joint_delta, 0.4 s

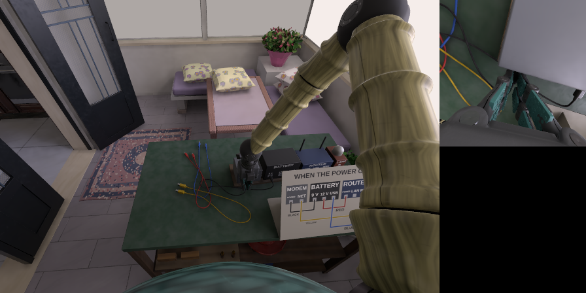R joints 117 23 15 114 98 23 -109, 627 -246 68, 1 0 -100, -6 -100 0, 11. Torso joints 760. Base. Head -12 45. Camera 129 -18 850, 69 -15 -71, -21 -98 0

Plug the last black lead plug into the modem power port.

R495505509486513510481489 B500500500
